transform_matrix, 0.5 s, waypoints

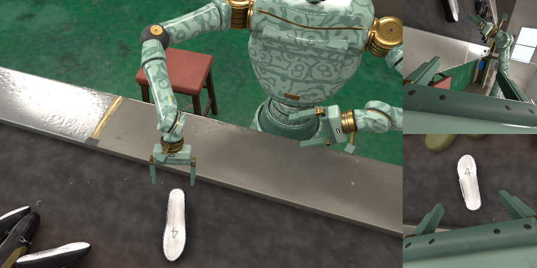R 652 -279 927, 43 9 -90, 28 -96 3, 110. L 462 56 1080, 21 -89 -41, -1 -42 91, 110. Camera 1161 46 2015, -53 -23 -82, -33 94 -5
right matrix: 0.860 0.278 0.427 0.652 0.264 -0.960 0.094 -0.279 0.436 0.031 -0.899 0.927; gripper: 0.110
left matrix: 0.979 -0.010 0.206 0.462 0.183 -0.421 -0.889 0.056 0.095 0.907 -0.410 1.080; gripper: 0.110

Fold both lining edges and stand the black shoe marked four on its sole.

right matrix: 0.896 0.274 0.348 0.674 0.258 -0.962 0.092 -0.276 0.360 0.007 -0.933 0.831
left matrix: 0.979 -0.009 0.205 0.463 0.182 -0.420 -0.889 0.056 0.094 0.907 -0.410 1.079
